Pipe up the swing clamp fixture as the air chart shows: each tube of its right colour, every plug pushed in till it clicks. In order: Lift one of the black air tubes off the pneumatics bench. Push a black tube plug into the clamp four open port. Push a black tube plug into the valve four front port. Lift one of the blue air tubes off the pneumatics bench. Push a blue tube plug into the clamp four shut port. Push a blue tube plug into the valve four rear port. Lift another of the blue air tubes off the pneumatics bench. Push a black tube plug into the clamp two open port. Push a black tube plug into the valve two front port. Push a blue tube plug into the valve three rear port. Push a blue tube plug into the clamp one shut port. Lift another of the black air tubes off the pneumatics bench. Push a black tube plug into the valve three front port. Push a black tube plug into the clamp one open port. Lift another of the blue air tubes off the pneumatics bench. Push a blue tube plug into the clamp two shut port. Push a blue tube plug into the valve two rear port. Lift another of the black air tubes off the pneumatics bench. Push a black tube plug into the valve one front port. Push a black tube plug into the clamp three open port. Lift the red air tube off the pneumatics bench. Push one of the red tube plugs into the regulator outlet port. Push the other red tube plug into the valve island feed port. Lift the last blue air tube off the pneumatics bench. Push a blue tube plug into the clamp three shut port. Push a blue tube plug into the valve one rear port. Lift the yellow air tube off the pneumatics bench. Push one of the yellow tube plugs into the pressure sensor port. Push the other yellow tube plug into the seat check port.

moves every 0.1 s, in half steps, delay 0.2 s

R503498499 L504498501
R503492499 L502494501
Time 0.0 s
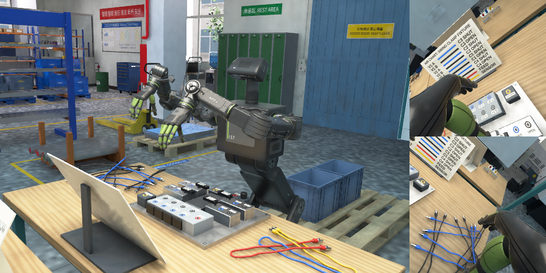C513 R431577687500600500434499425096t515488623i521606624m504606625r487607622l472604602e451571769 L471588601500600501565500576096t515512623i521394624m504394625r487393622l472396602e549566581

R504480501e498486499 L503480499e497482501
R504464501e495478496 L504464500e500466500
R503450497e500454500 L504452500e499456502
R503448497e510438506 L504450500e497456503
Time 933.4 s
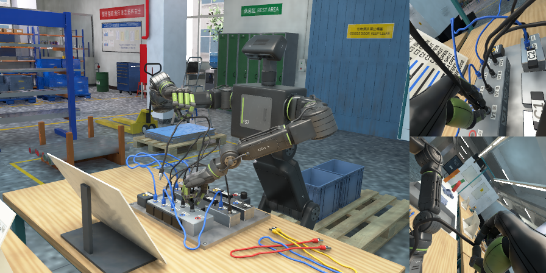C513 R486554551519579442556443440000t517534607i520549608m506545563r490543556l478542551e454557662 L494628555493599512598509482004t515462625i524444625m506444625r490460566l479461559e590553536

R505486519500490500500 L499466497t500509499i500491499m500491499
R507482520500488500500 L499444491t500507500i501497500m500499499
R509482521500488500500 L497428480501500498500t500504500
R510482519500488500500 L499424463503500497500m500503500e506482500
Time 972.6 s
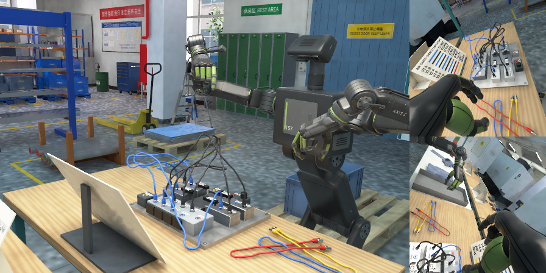C513 R509535592506597475524474406049t515503624i515590625m506544574r490540566l479539559e505540685 L583572509508597522594500465035t515478624i524428626m506428625r490460566l478461559e671547500

B491546481
B492539484
B493531487
B495523490
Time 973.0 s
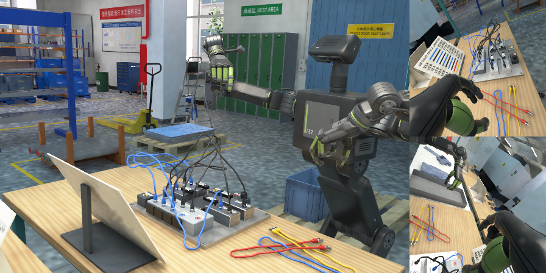C513 R522535583505597475519474405049t515503624i515590625m506544574r490540566l479539559e523540677 L591572497509597522591500459035t515478624i524428626m506428625r490460566l478461559e678546483

B497515494
hold
hold
hold
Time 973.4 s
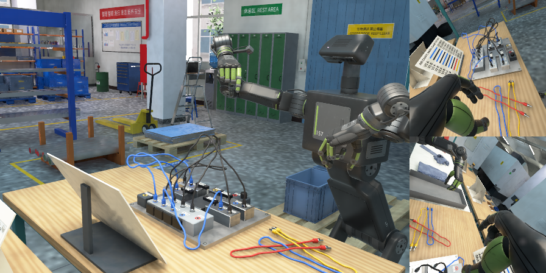C513 R526534580504597475517474405049t515503624i515590625m506544574r490540566l479539559e530540674 L594572493510597522591500458035t515478624i524428626m506428625r490460566l478461559e680546476

hold
hold
hold
hold
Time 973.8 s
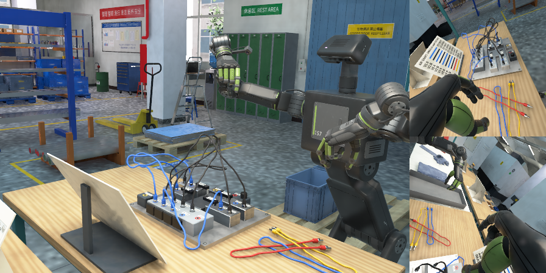C513 R526535581505597474517474405049t515503624i515590625m506544574r490540566l479539559e529540674 L593572493510597522591500458035t515478624i524428626m506428625r490460566l478461559e681547477

hold
hold
R510508480502500501500t500502498i500496496
R522518455504502501500t501508492i501488483
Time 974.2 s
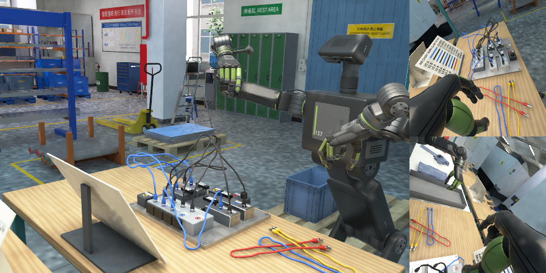C513 R526535581505597475517474405049t515503624i515590625m506544574r490540566l479539559e529540674 L593572493510597522591500458035t515478624i524428626m506428625r490460566l478461559e681547477

R530526434504502501500t500512483i501489484
R532528422504502500500t500509485i501491489
R534532417506502500500t500509490i501490497e490486438
R536534418506504502500t501509497i501489500
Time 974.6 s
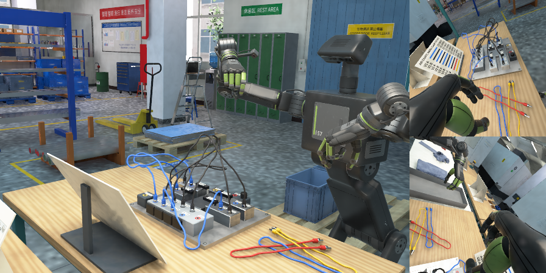C513 R531540567504597478516478404030t516515610i516577608m506544574r490540566l479539559e527539664 L593572493510597522591500458035t515478624i524428626m506428625r490460566l478461559e681547477

R536534419504504501500t501511499i500495500
R535538421504502501500t500504500
R530544424506502502500t500500499i501496498m500500499r500500499l500500499
R527550425506502502500t500497500i500498500m499500500r499500500l501500500
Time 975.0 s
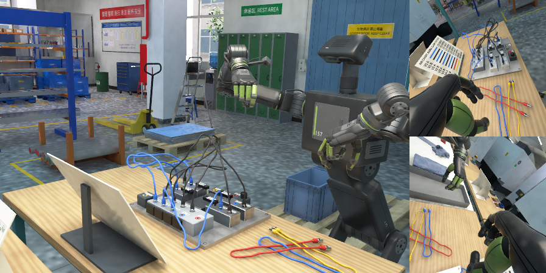C513 R538548549503598483514482403015t517526607i517568608m506544574r490540566l479539559e525536649 L593572493510597522591500458035t515478624i524428626m506428625r490460566l478461559e681547477

R525558430504504501500t501502500m499500500e503506437
R521566435504504501500t501504500m500500501l500500501e505508444
R515572444504502501500t500505498i501494498m501500499r500501499l500500499
R513578449504502500500t500502500i500499500m501500500r501500500l500501500
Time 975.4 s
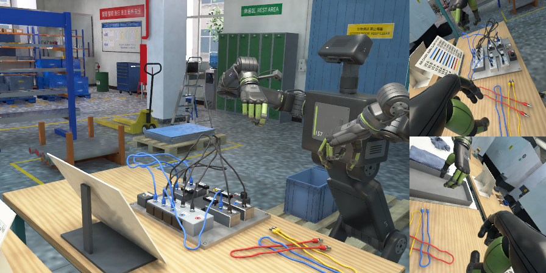C513 R543561533501599487512487402014t517526607i517566608m506543574r490540566l479539559e526537635 L593572493510597522591500458035t515478624i524428626m506428625r490460566l478461559e681547477

R508584456504504500500i500501500
R504588463506504502500r500500501l500500501
R503588469506502502500
R502590473504502501500m499500500e507538464
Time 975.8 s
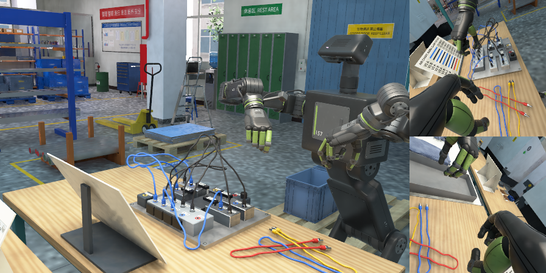C513 R545580522501600492510492401011t517528607i518565608m507543574r490540566l479539559e527545624 L593572493510597522591500458035t515478624i524428626m506428625r490460566l478461559e681547477

R502592477504502501500e509536467
R503592482504504501500e509538471
R501594486506504500500
R502594488506502500500
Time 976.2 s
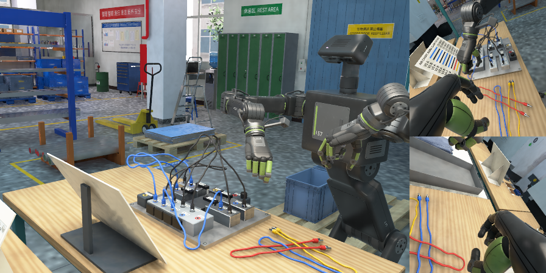C513 R545601516500600496508496400011t517528607i518566608m506543574r490540566l478539560e529553617 L593572493510597522591500458035t515478624i524428626m506428625r490460566l478461559e681547477

R501594492504502501500
R500594496
R501584498e512542485
R502572501
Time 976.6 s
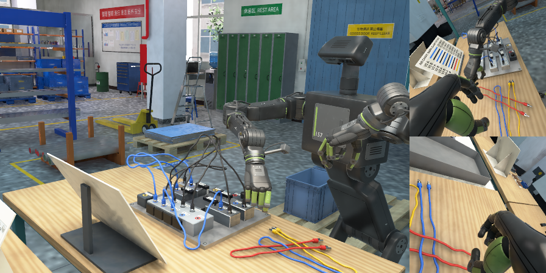C513 R545622514500600500507500400011t517528607i518566608m506543574r490540566l478539560e531564613 L593572493510597522591500458035t515478624i524428626m506428625r490460566l478461559e681547477

R502556501
R501546503
R502522501
R501506503
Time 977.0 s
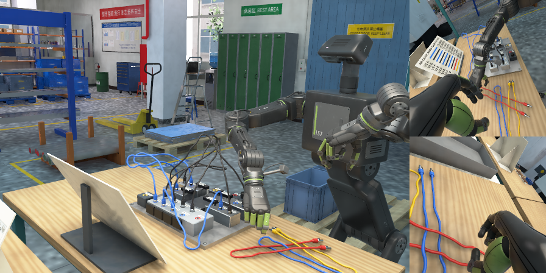C513 R545636513500600500507500400011t517528607i518566608m506543574r490540566l478539560e533571611 L593572493510597522591500458035t515478624i524428626m506428625r490460566l478461559e681547477

hold
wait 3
R499496504
hold
R500496504
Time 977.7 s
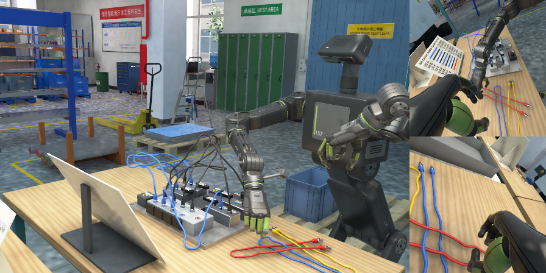C513 R545637513500600500507500400011t517528607i518566608m506543574r490540566l478539560e533572611 L593572493510597522591500458035t515478624i524428626m506428625r490460566l478461559e681547477

hold
hold
R503520499
R502542494500498500500
R503554493500494500500
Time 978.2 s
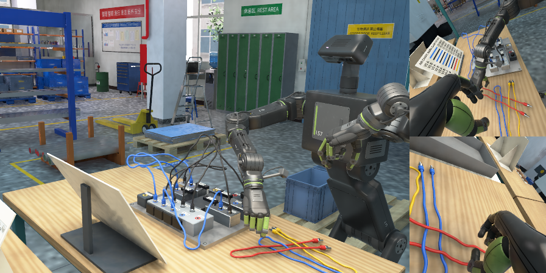C513 R545638513500600500507500400011t517528607i518566608m506543574r490540566l478539560e534573611 L593572493510597522591500458035t515478624i524428626m506428625r490460566l478461559e681547477

R502554494
R503546499500498500500
R502532501
R501514503
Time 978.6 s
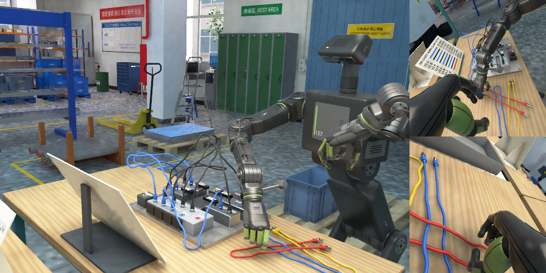C513 R545649512500600500509500400011t517528607i518566608m506543574r490540566l478539560e538580608 L593572493510597522591500458035t515478624i524428626m506428625r490460566l478461559e681547477

hold
hold
hold
R501498503
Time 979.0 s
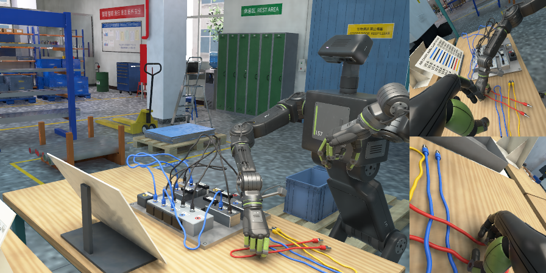C513 R545652511500600500510500400011t517528607i518566608m506543574r490540566l478539560e538582608 L593572493510597522591500458035t515478624i524428626m506428625r490460566l478461559e681547477

R501500503
R501502503
hold
R501500503
R501500503
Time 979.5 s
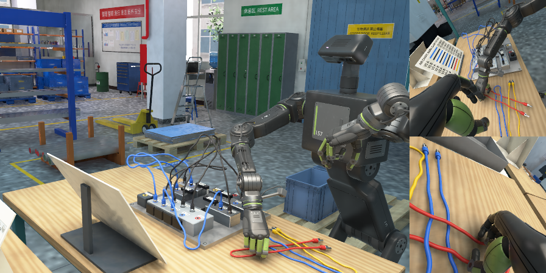C513 R545653511500600500510500400011t517528607i518566608m506543574r490540566l478539560e539582608 L593572493510597522591500458035t515478624i524428626m506428625r490460566l478461559e681547477

R501500503
R501500503t500505500i500495500
hold
Ri501495500
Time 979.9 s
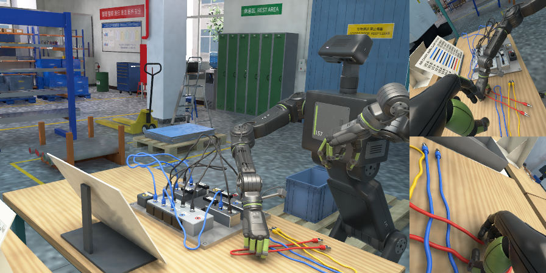C513 R545653511500600500510500400010t517529607i518565608m506543574r490540566l478539560e539582608 L593572493510597522591500458035t515478624i524428626m506428625r490460566l478461559e681547477

R501498503i501495500
Ri501495500
Rt500502500i500495500
Rt500503500i500495500
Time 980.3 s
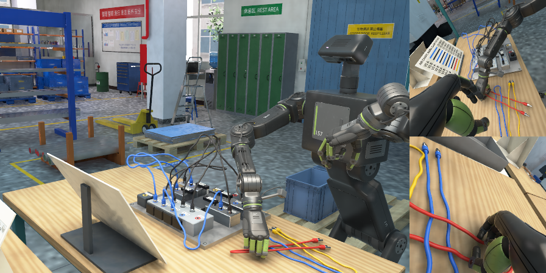C513 R545654511500600500510500400003t517533607i519558608m506543574r490540566l478539560e539582608 L593572493510597522591500458035t515478624i524428626m506428625r490460566l478461559e681547477

Rt500503500i500495500
Rt500503499i501495499
R501498503t500503500i501495499
R501500503t500503500i501495499
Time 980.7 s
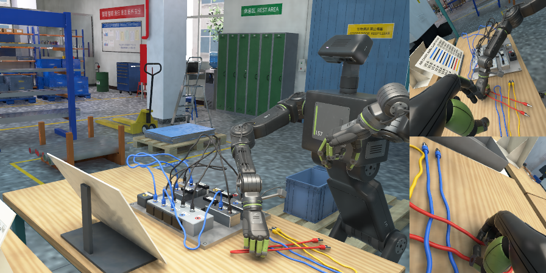C513 R545654511500600500510500400000t517536607i519553608m506543574r490540566l478539560e539583608 L593572493510597522591500458035t515478624i524428626m506428625r490460566l478461559e681547477

Rt500504500
R501500503t500502498i500497498
R501502503t500505497i500495497m500500499r500500498l501500498
Rt500508495i501493495m500500497r500500497l501500497
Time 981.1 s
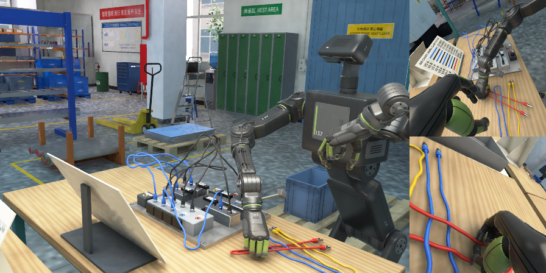C513 R545654511500600500510500400000t518536607i519552609m506543574r490540566l478539560e539583608 L593572493510597522591500458035t515478624i524428626m506428625r490460566l478461559e681547477

Rt501508496i502493496r500500497
Rm500500497r500500497l501500497
Rm500500497r500500497
Rm501500497r500500497l500500498
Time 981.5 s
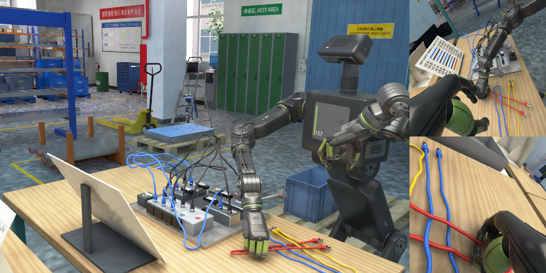C513 R545654511500600500510500400000t518537606i522551608m506543571r490540563l479539557e539583608 L593572493510597522591500458035t515478624i524428626m506428625r490460566l478461559e681547477

Rm501500497r500500497l500500498
Rm500500497l500500498
Rm500500497r500501497l500501498
Rm500500497l500501498
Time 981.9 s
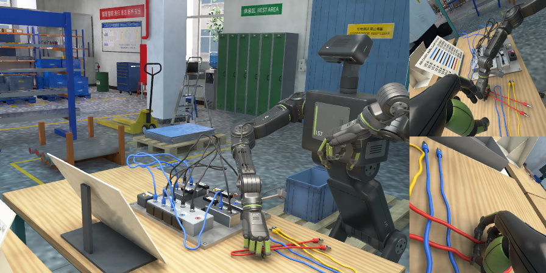C513 R545654511500600500510500400000t518537606i523551608m507543566r490540559l479539553e539583607 L593572493510597522591500458035t515478624i524428626m506428625r490460566l478461559e681547477

Rm500501498
R501498503m500501498r500501499l500501499
R501488503m500501499l500501499
R499474502m500501499r499501499l500501499
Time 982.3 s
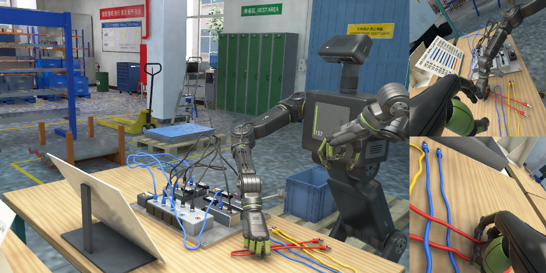C513 R545654511500600500510500400000t518537606i523551608m507544563r490541557l478541552e539583607 L593572493510597522591500458035t515478624i524428626m506428625r490460566l478461559e681547477

R491464501r499501499
R479460498497500501500
R470462495496500500500r500501499
R464468493494500498500
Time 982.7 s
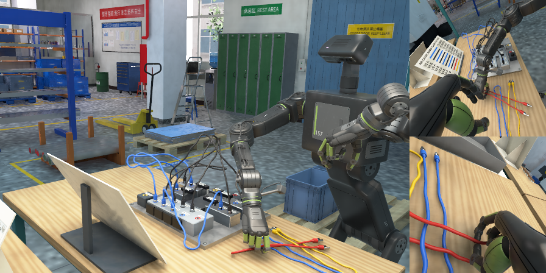C513 R542647511499600499510499400000t518537606i523551608m507545563r490542556l478542551e537580608 L593572493510597522591500458035t515478624i524428626m506428625r490460566l478461559e681547477

R462470492494500500500
R462472494494500500500r500501500
R462472494494500500500
R462474494494500500500
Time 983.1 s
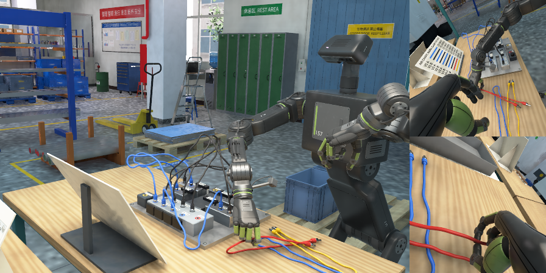C513 R535642509500600495510495401000t518538606i523551608m507545563r490543556l478542551e537579609 L593572493510597522591500458035t515478624i524428626m506428625r490460566l478461559e681547477

R462472494494500500500
R462472494494500500500
R464472494494500500500t501505498i499495497
R464472494492500499500
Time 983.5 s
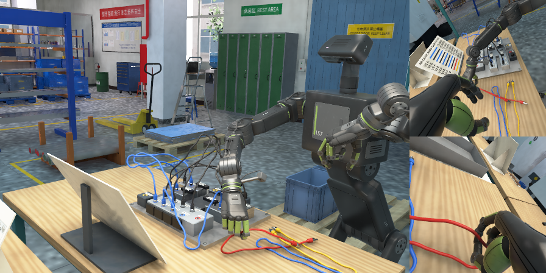C513 R526636507501600491510491401000t518540605i522549607m507545563r490543556l478542551e537578608 L593572493510597522591500458035t515478624i524428626m506428625r490460566l478461559e681547477

R465474495494500500500
R469476497496500500500
R481482499496500500500
R493492502
